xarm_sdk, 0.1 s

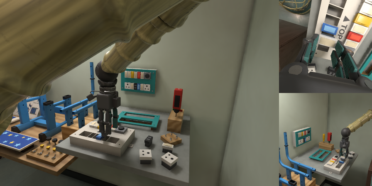R 534 -189 101, 0 0 -100, 98 19 0, 44. Base. Camera 104 -576 394, 84 48 -25, 50 -87 3
arm.set_servo_cartesian([534.4, -189.5, 101.3, 179.9, -0.2, 100.8])
arm.set_gripper_position(331)
base.move(0.0, 0.0, 0.0)

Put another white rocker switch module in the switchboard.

arm.set_servo_cartesian([534.4, -189.3, 98.6, 179.9, -0.2, 100.8])
arm.set_gripper_position(257)
base.move(0.1, 0.0, 0.0)
